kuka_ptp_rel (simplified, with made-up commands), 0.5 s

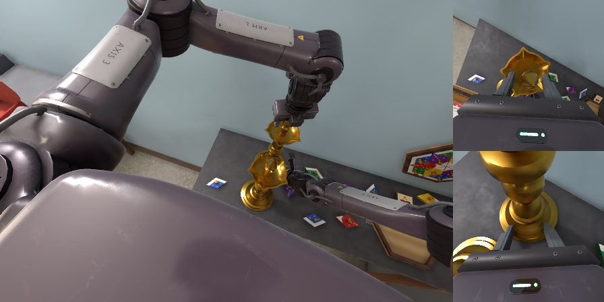R joints 60 20 -124 69 2 -13 -95, 515 -10 32, 44 47 -76, 73 -68 0, 60. L joints 96 13 -105 85 -74 -9 11, 545 26 310, 27 4 -96, 47 -88 9, 54. Torso joints 872. Base. Camera 114 29 815, 43 22 -88, 45 -89 0

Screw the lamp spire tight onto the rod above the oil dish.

R: PTP_REL {A1 -0.75, A2 -0.63, A3 -0.08, A4 -1.42, A5 0.41, A6 0.50, A7 -0.07}
R: GRIP(60.4)
L: PTP_REL {A1 2.36, A2 -4.24, A3 -5.18, A4 -10.26, A5 1.45, A6 16.81, A7 9.67}
SET_torso({t1 5.5})
